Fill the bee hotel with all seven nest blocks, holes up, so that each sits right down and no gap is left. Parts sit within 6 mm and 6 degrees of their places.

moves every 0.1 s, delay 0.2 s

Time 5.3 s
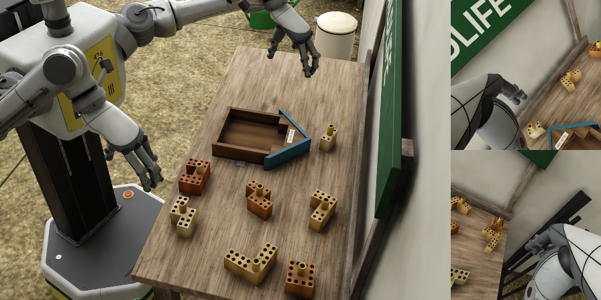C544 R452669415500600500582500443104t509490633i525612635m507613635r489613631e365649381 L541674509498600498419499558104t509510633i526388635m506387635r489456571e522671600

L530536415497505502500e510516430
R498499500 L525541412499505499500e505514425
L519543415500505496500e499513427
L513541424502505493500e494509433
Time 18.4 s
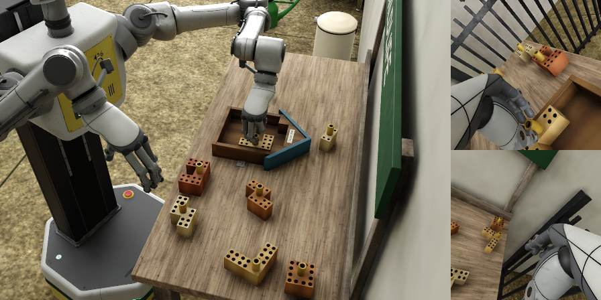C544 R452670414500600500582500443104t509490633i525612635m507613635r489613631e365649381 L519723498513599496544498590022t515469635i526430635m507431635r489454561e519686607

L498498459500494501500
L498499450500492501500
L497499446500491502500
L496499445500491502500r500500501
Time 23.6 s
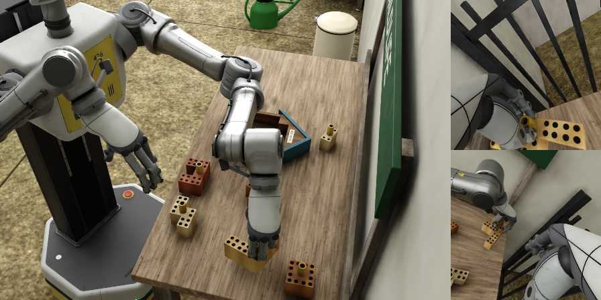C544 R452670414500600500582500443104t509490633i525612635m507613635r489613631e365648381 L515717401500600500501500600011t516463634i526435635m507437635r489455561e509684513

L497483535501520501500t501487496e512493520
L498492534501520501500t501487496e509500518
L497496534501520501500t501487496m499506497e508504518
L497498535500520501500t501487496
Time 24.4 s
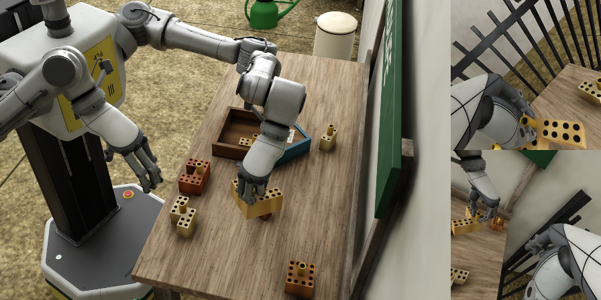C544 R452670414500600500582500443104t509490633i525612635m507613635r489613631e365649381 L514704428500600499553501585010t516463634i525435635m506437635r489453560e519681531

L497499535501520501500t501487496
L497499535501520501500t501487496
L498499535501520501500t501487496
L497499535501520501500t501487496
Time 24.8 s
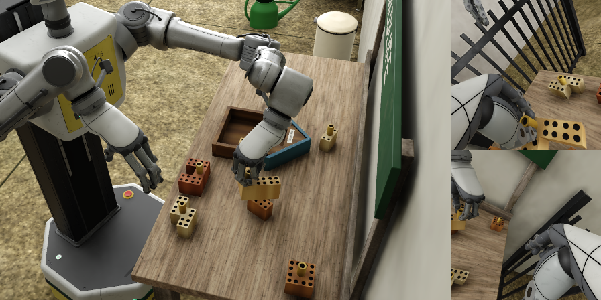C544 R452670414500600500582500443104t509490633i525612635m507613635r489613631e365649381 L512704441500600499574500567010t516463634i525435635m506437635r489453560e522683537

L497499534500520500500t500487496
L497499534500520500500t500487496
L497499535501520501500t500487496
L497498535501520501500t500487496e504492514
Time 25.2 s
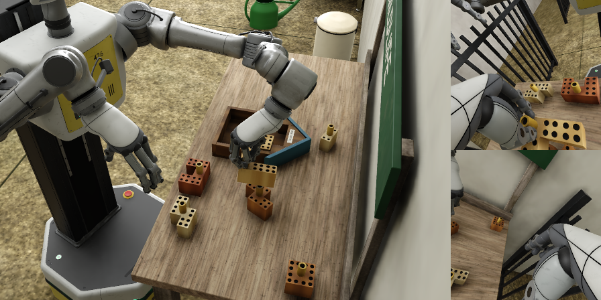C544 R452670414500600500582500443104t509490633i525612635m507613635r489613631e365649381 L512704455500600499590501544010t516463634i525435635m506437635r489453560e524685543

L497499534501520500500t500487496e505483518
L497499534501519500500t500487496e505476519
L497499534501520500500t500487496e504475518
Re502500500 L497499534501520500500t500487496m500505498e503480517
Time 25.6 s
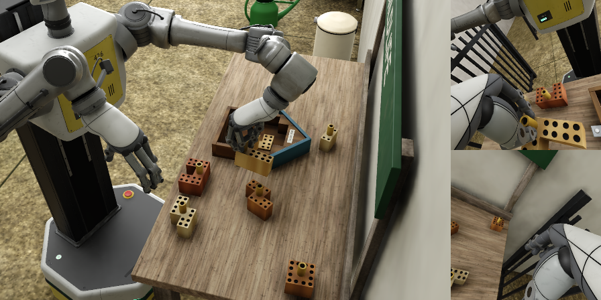C544 R452670414500600500582500443104t509490633i525612635m507613635r489613631e365649381 L511704469500600499599500517010t516463634i525435635m506437635r489453560e525682550

L497498534501520501500t500487496e501482517
L497499535501520501500t500487496e501480516
L497498534501520500500t500487496e500479517
L497498534501519500500t500487496e499481518
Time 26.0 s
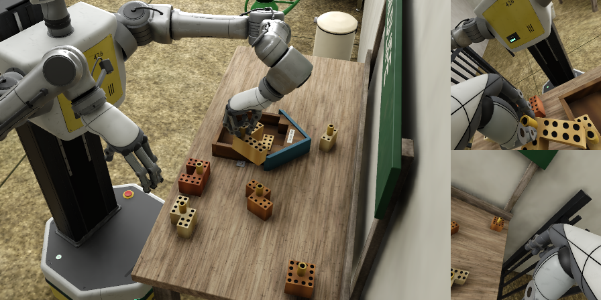C544 R452670414500600500582500443104t509490633i525612635m507613635r489613631e365649381 L510704482500600499599500489010t516463634i525435635m506437635r489453560e527673559

L497499534501519500500t500487496e498479517
L497499534501520500500t500487496e497476518
L497498534500520500500t499487496e496474518
L496499534500520501500t499487496e495474519
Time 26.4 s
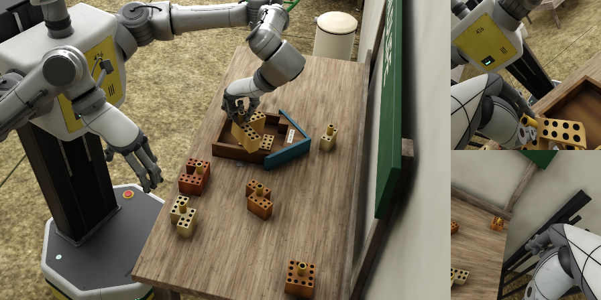C544 R452670414500600500582500443104t509490633i525612635m507613635r489613631e365649381 L509704496500600500593500462010t516463634i525434635m506437635r489453560e527665567

L497499534501519500500t499487496e494475517
L497498534501519500500t499487496e493475516
L497498534501520500500t499487496e492477517
L497499534501520500500t499487496e491477517
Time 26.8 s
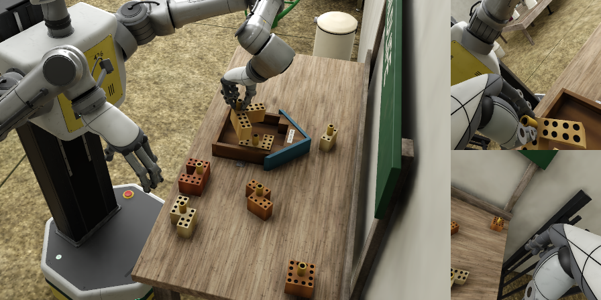C544 R452670414500600500582500443104t509490633i525612635m507613635r489613631e365648381 L508704509499600500579500438010t516463634i525435635m506437635r489453560e525654576

L497502534500520500500t499487496e491480518
L496506533500519500500t499487496e491482518
L497514529500517500500t499487496e492485514
L497520524501514500500t499488496e495493510
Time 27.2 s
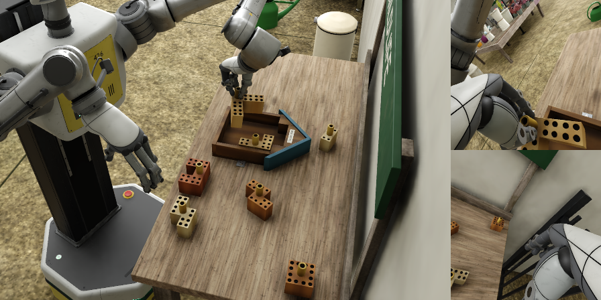C544 R452670414500600500582500443104t509490633i525612635m507613635r489613631e365649381 L507705523499600500558500419010t516463634i525435635m506437635r489453560e521644584

L498517515501509500500t499488496e499501505
L499511507t499487496e501503501
L499504502t499487496e502503499
L499501501t499487496e501502499
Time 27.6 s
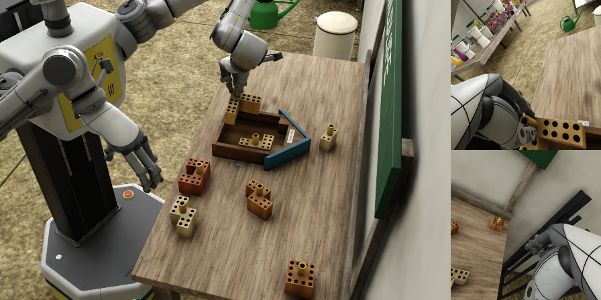C544 R452670414500600500582500443104t509490633i525612635m507613635r489613631e365649381 L506712533499600501541501409011t516463634i525435635m506437635r489453560e518641590

Lt498488496i499508497
Lt498488496
Lt498487496
Lt498487496
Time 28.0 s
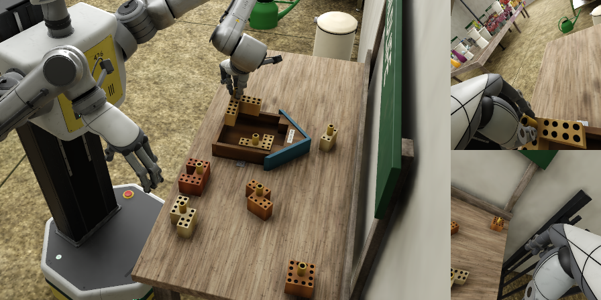C544 R452670414500600500582500443104t509490633i525612635m507613635r489613631e365649381 L506714533499600501540501408010t516463634i526435635m506437635r489453560e519642590

L499499500t498487496
L498499499t498487496
Lt498487496
Lt498487496
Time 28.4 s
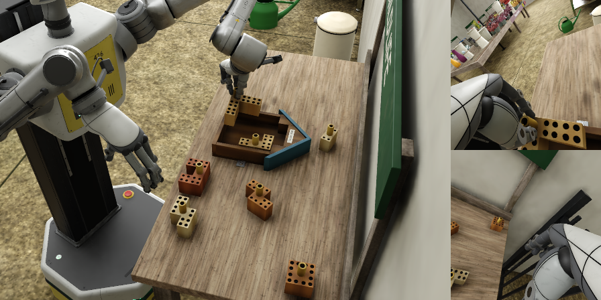C544 R452670414500600500582500443104t509490633i525612635m507613635r489613631e365649381 L506714533499600501540501408010t516463634i526435635m506437635r489453560e519642590

Lt498487496
Lt498487496
L499499501499500499500t498487496
L499499501498500499500t498487496
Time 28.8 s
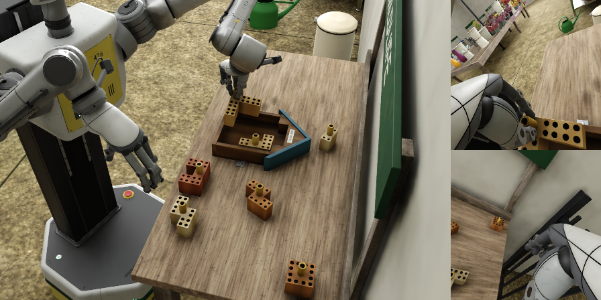C544 R452670414500600500582500443104t509490633i525612635m507613635r489613631e365649381 L506714533499600501540501408010t516463634i526435635m506437635r489453560e519642589

L498499502496501498500t498487496
L497500503493501496500t498487496m501504498
L497500503492501495500t498487496
L498500503493500496500t498487496m500504498
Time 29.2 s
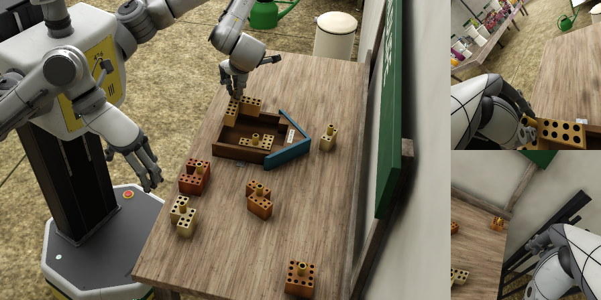C544 R452670414500600500582500443104t509490633i525612635m507613635r489613631e365649381 L506714533501600498540498408010t516463634i526435635m506437635r489453560e518642591

L498500502496500498500t498487496i498507498
L499502501t498487496
L499504500t498487496
L499505500t498487496
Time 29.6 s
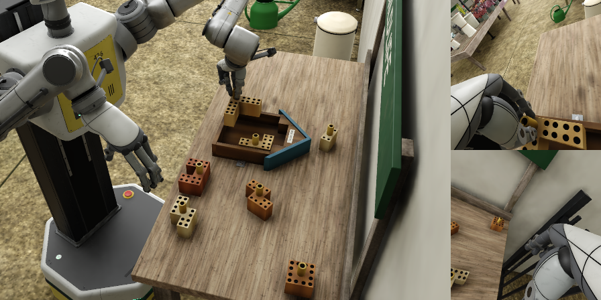C544 R452670414500600500582500443104t509490633i525612635m507613635r489613631e365649381 L505715533506599489539488409011t516463634i526435635m507437635r489453560e517642596

L499504501t498487496
L499504501t498487496
L499504501t498487496
L499504501t498487496
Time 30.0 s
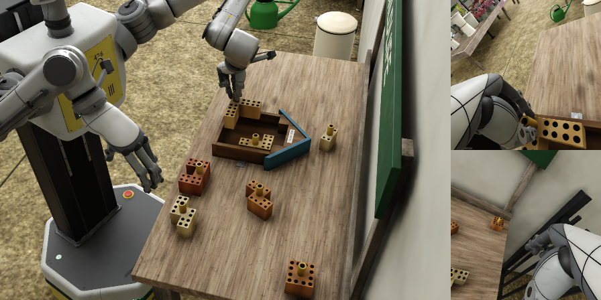C544 R452670414500600500582500443104t509490633i525612635m507613635r489613631e365649381 L505717533506599489539488409011t516463634i526435635m506437635r489453560e517643596

L499504501t498487496
L499504501t498487496
L499504501t498487496
L498504501t498487496
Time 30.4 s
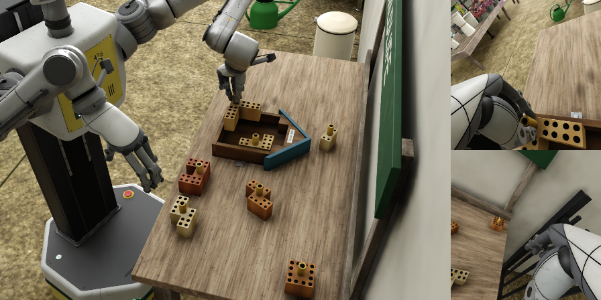C544 R452670414500600500582500443104t509490633i525612635m507613635r489613631e365649381 L505719533506599489539488409011t516463634i526435635m506437635r489453560e518644596

L498504501t498487496
L498504502t497487496
L498504502t497487496
L498504502t497487496
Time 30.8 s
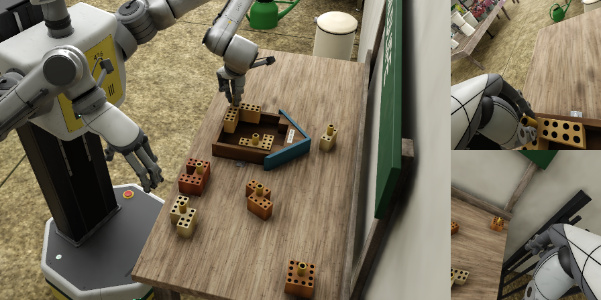C544 R452670414500600500582500443104t509490633i525612635m507613635r489613631e365649381 L505721533506599489539488409011t516463634i526435635m506437635r489453560e518645595

L498504502t497487496
L498505503t497487496
L498505503t497487496
L499504502t497487496
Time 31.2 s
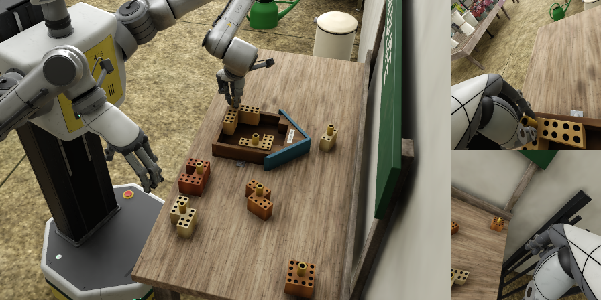C544 R452670414500600500582500443104t509490633i525612635m507613635r489613631e365649381 L505724534506599489539488409011t516463634i526435635m506437635r489453560e519646596

L499504501t497487496
L499504501t497487496
L499504501t497487496
L499504501t497487496
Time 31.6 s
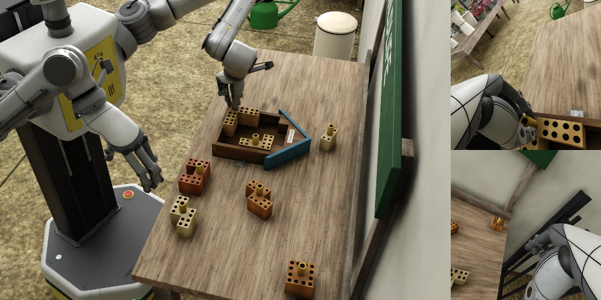C544 R452670414500600500582500443104t509490633i525612635m507613635r489613631e365649381 L504726535506599489539488409011t516463634i526435635m506437635r489453560e519648596

L499503501t497487496
L499501501t497487496
Lt497487496
Lt497487496m500504499
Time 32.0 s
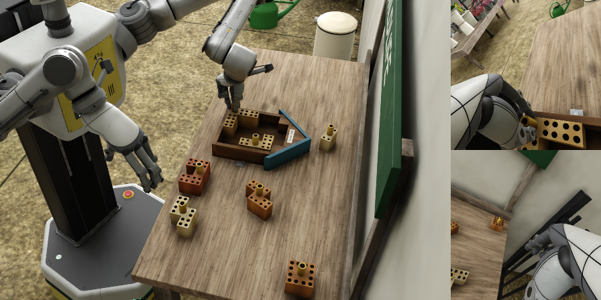C544 R452670414500600500582500443104t509490633i525612635m507613635r489613631e365649381 L504728535506599489539488409011t516463634i526435635m506437635r489453560e519649596

Lt497487496
L499500501t498493498i499504499m500502499
L499501501t500499500i500501500m500500499
Lt500501500i500499500m500499500e500497497
hold
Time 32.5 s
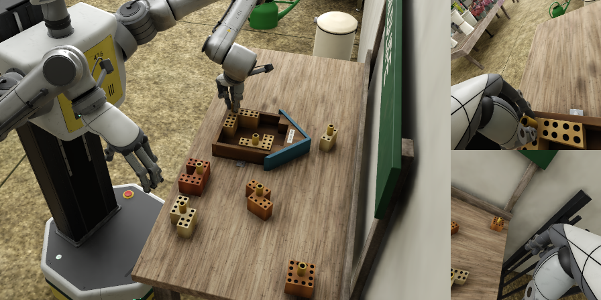C544 R452670414500600500582500443104t509490633i525612635m507613635r489613631e365649381 L504728535506599489539488409011t516464635i525435635m506437635r489453560e519649596

L499496500i500498500m500498501
L499491500t500500499m500498500
L499484501t499504500i500496500m500495500
L499477501t499507500i500494500m500493500r500502505
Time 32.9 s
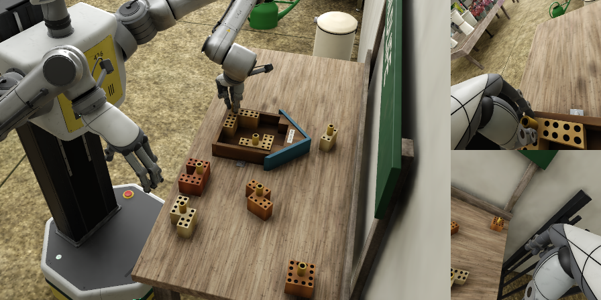C544 R452670414500600500582500443104t509490633i525612635m507613635r489613631e365649381 L504728535506599489539488409015t516465635i526433635m506436635r489453560e519648595

L500476497500499500500t499505500i500496500r500503507
L502484489500497500500t500502500r500503507
L504494478501493501500r500501506
L507499464502489501500
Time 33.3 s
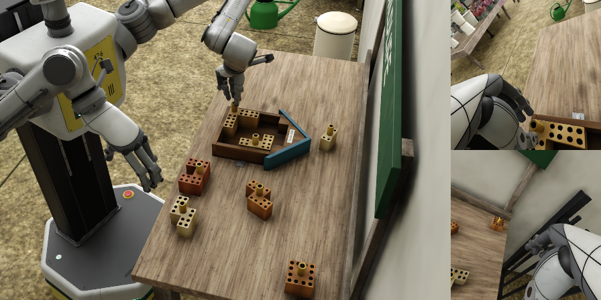C544 R452670414500600500582500443104t509490633i525612635m507613635r489613631e365649381 L504719534506599489540487409026t515471635i526428635m507429635r489456566e518644597

L508500454502486501500r500500503
L509499449501484501500e508501451
L509499448501483501500
L509499449501484501500
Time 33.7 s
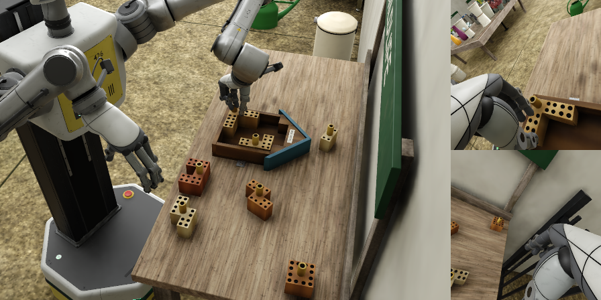C544 R453670414500600500582500443104t509490633i525612635m507613635r489613631e365649381 L508719518506600493554491417026t515471635i526428635m507428635r489457571e521645583

L509500449501484501500
L510499449500484501500
L510500449500483502500e497508454
L511500449500483502500
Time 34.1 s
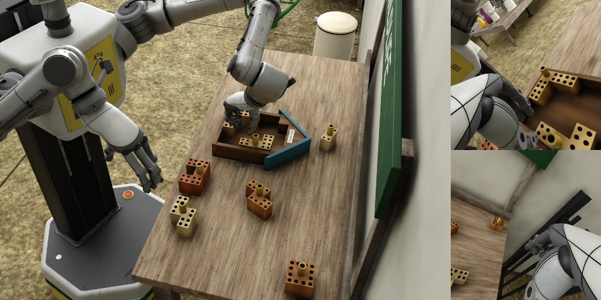C544 R452670414500600500582500443104t509490633i525612635m507613635r489613631e365648381 L512719497505600497573494431026t515471635i526428635m507428635r489457571e523646564

L511499449500484501500
L510499449500484501500
L510500450500484501500e487513452
L510500451500484501500e483513452
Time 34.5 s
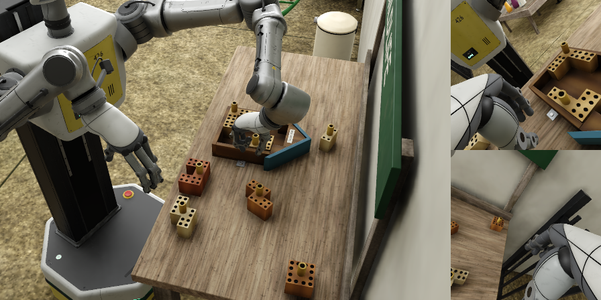C544 R452670414500600500582500443104t509490633i525612635m507613635r489613631e365648381 L516719475502600499587498450026t515471635i526428635m507428635r489457571e521650545

L509500457499486501500e483514455
L507503467499489501500
L504506480499493500500
L502508492
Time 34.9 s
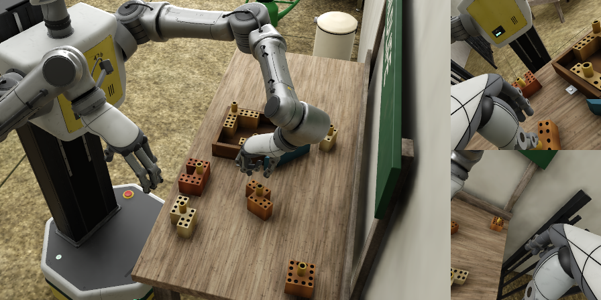C544 R452670414500600500582500443104t509490633i525612635m507613635r489613631e365649381 L520719456500600501595501470026t515471635i526428635m507428635r489457571e515655526

L501507499499499499500
hold
hold
hold
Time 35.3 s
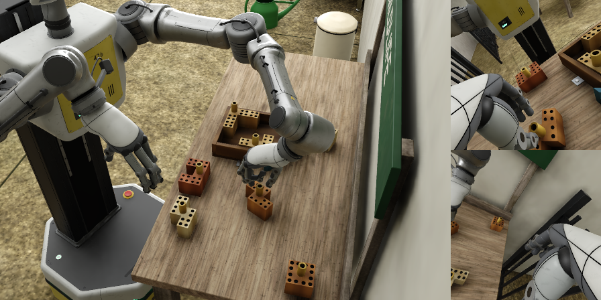C544 R452670414500600500582500443104t509490633i525612635m507613635r489613631e365648381 L521722452500600500597500474026t515471635i526428635m507428635r489457571e512659520

hold
hold
L500499503
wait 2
L499500502
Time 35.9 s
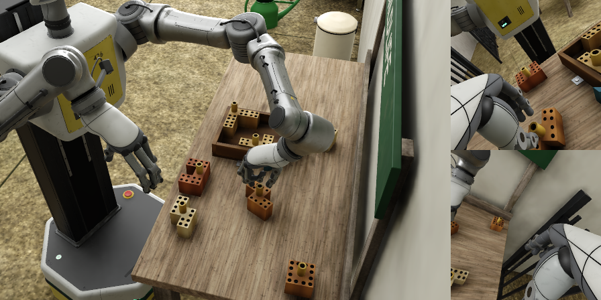C544 R452670414500600500582500443104t509490633i525612635m507613635r489613631e365649381 L521722452500600500597500474026t515471635i526428635m507428635r489457571e512659520

hold
Lt500497500i500502500m500501500
L499506502t501494500i500505500m500505500
L498514501t501494500i500505500
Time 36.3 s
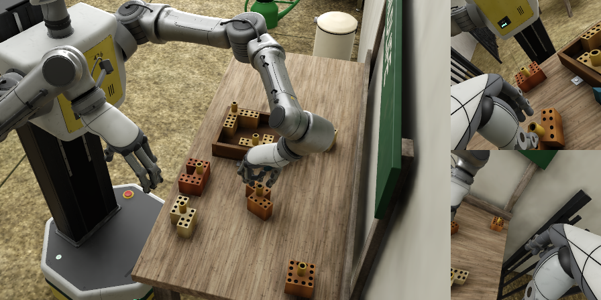C544 R452670414500600500582500443104t509490633i525612635m507613635r489613631e365649381 L521722452500600500597500474026t515471635i526428635m507428635r489457571e513659520

L498519501t501494500i500505500m500505500
L499519501t501495500i500505500m500505500e498511495
L499512502t500500499i500505500m500505500
L499504502i500506500m500501500
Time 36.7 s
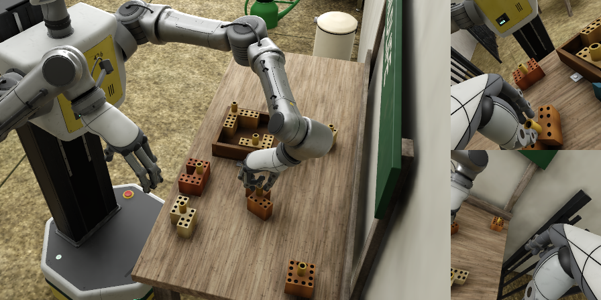C544 R452670414500600500582500443104t509490633i525612635m507613635r489613631e365649381 L520727452500600500597500474016t516465635i526433636m507433635r489457571e513662520

Lt501493498i499502499m500501499
Lt502486497i499502498m500502498r500500498
Lt502486497m500504498r500500497
Lt501489497i499504498r500500497
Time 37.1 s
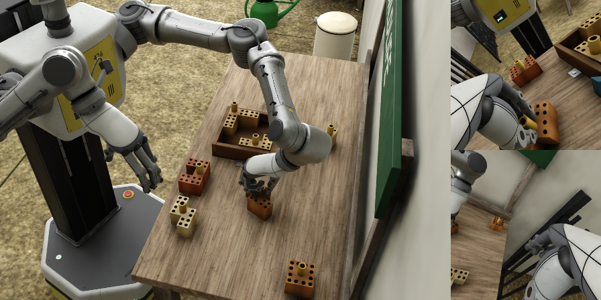C544 R452670414500600500582500443104t509490633i525612635m507613635r489613631e365648381 L520731452500600500597500474013t516466634i526438636m507436636r489457571e513663520

Lt501491498i499506499m500506498r500500497
Lt501491498r500500497
Lr500502499
Lt502490497i499505498r500502499
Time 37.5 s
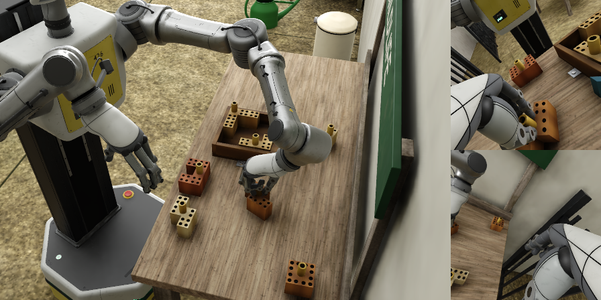C544 R452670414500600500582500443104t509490633i525612635m507613635r489613631e365648381 L520731452500600500597500474011t516463634i526435635m507435635r489457568e513663520

Lr500502500
Lr500502500
hold
Lr500501501
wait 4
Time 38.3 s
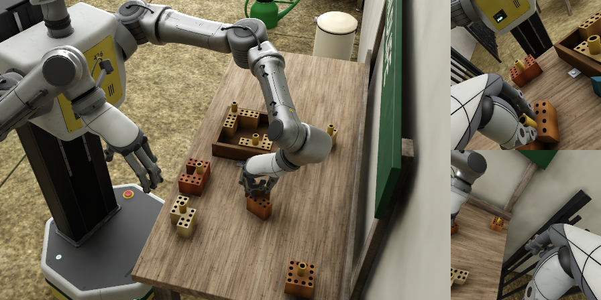C544 R452670414500600500582500443104t509490633i525612635m507613635r489613631e365648381 L520731452500600500597500474011t516463634i526436635m507436636r489460567e513663520

L499495502
L499489502
L500478506500499500500
L502468513500498500500
L504462525499495500500e510476527
L506460536499493500500e513472538
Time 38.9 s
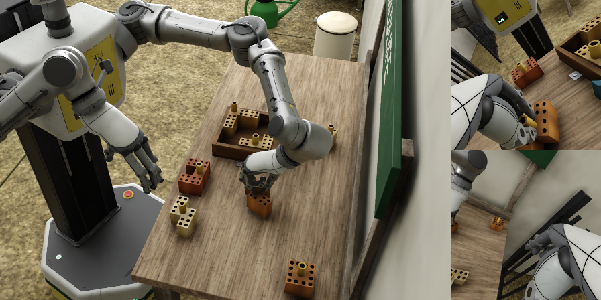C544 R452670414500600500582500443104t509490633i525612635m507613635r489613631e365648381 L520727453500600500597500474011t516463635i526436635m507436636r489460567e513661521

L508462543500492500500e512474545
L509466546500492500500e511479546
L509477547500491501500e509484548
L509487547501491501500e507490547
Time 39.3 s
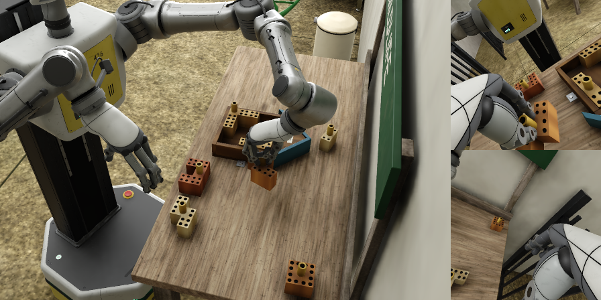C544 R452670414500600500582500443104t509490633i525612635m507613635r489613631e365648381 L523712465501600499598499482011t516463634i526436635m507436636r489460567e518650537

L508495547501491501500e506495545
L509498546500491500500e504497545
L509499547500492500500e501497545
L508499547500492501500
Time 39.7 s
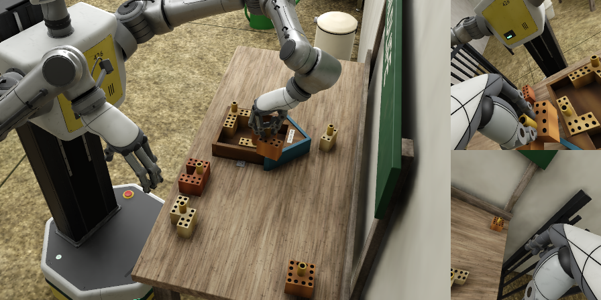C544 R452670414500600501582500443104t509490633i525612635m507613635r489613631e365648381 L527705484501600500600499495011t516463635i526436635m507436636r489460567e521644558

L508499546501491501500
L508501545501491500500
L508505544500492500500e494501538
L507511542500492500500e494503535
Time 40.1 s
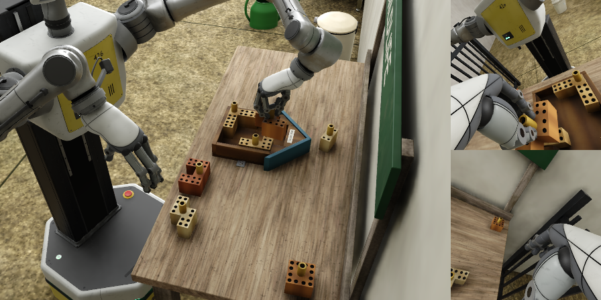C544 R452670414500600500582500443104t509490633i525612635m507613635r489613631e365649381 L530706503500600499600500507011t516463635i526436635m507436636r489460567e521643578

L506516534500494500500e496506526
L504519525501496500500e498508517
L502514513e500507506
L500508504500499500500e501504500
